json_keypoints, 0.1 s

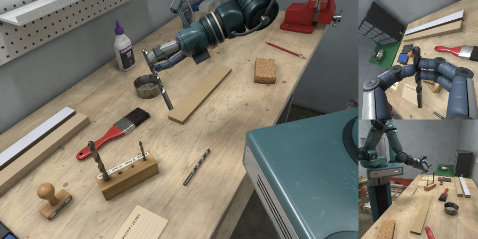R 360 303 229, 3 93 -37, 73 -27 -63, 3, tips 0 -10 107, 10 8 108, -10 8 108. Camera -100 314 494, 73 -10 -68, -20 -98 -8
{"arm": {"points": [356.6, 191.1, 272.8, 351.3, 305.9, 236.2, 368.4, 299.6, 221.5], "thumb": [0.0, -10.1, 107.1], "index": [9.7, 7.7, 108.1], "middle": [-9.7, 7.8, 108.4]}}

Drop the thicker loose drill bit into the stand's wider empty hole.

{"arm": {"points": [344.9, 234.5, 244.0, 326.6, 352.0, 225.1, 343.0, 351.0, 213.7], "thumb": [0.0, -1.9, 102.1], "index": [9.7, 0.2, 104.1], "middle": [-9.7, 0.3, 104.2]}}
